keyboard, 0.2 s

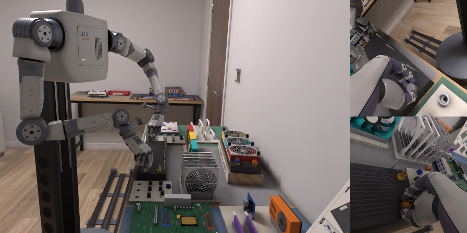R -118 452 999, 1 100 0, 84 -1 -54, 11, tips 14 33 124, 24 60 125, 6 59 125, -10 43 56, -22 42 51. L -110 451 1394, 0 100 0, 30 0 95, 11, tips 15 -34 124, 24 -60 125, 6 -60 126, -10 -43 56, -22 -42 51. Base. Camera 1299, 1 22 97, 100 -3 0

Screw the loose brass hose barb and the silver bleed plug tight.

R> d1 r1 q3 x11 thumb -2 -16 6 index 2 8 2 middle 0 8 4 L> r2 s1 q3 x11 thumb -2 16 6 index 1 -7 2 middle 0 -9 4
